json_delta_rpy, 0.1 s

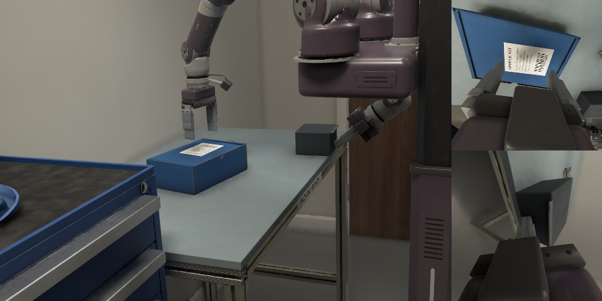R 203 -382 810, 78 9 -62, 62 8 78, 0. L 498 -41 913, 0 0 -100, -14 -99 0, 94. Base. Camera -290 1282 1266, 46 -85 -26, -89 -46 -6

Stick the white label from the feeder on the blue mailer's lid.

{"right": {"position": {"x": 3.7, "y": 1.0, "z": 0.3}, "grip": 0.05}, "left": {"position": {"x": -0.4, "y": 0.0, "z": 0.2}, "rotation": {"roll": -0.1, "pitch": -0.1, "yaw": 0.0}}}
